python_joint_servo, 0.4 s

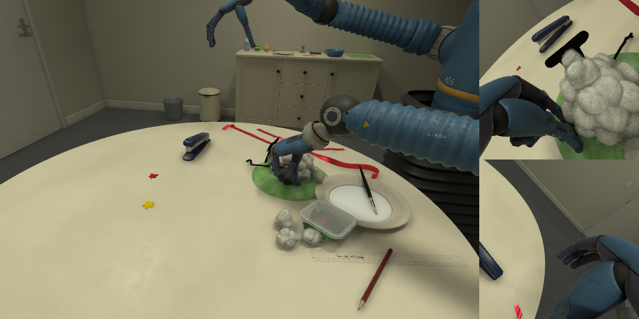R joints 111 10 -82 74 -114 86 -117, 874 127 338, 0 0 -100, 100 0 0, 116, tips 15 -27 139, 23 111 142, 6 111 142, -11 111 137. L joints 62 80 -59 116 73 -52 25, 655 451 39, -3 -10 -99, -96 26 0, 14, tips 16 -19 145, 15 -61 142, 6 -34 80, -9 -31 66. Torso joints 238. Camera 692 1078 433, 13 -87 -48, -99 -16 2
right.servo_j([1.932, 0.179, -1.439, 1.298, -1.992, 1.502, -2.036])
right.gripper.move(0.116)
right.move_thumb(0.015, -0.027, 0.139)
right.move_index(0.023, 0.111, 0.142)
right.move_middle(0.006, 0.111, 0.142)
right.move_ring(-0.011, 0.111, 0.137)
left.servo_j([1.087, 1.393, -1.034, 2.031, 1.277, -0.904, 0.437])
left.gripper.move(0.014)
left.move_thumb(0.016, -0.019, 0.145)
left.move_index(0.015, -0.061, 0.142)
left.move_middle(0.006, -0.034, 0.080)
left.move_ring(-0.009, -0.031, 0.066)
torso.move(0.238)

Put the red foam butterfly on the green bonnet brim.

left.gripper.move(0.008)
left.move_thumb(0.015, -0.022, 0.143)
left.move_middle(0.006, -0.034, 0.082)
left.move_ring(-0.009, -0.031, 0.070)
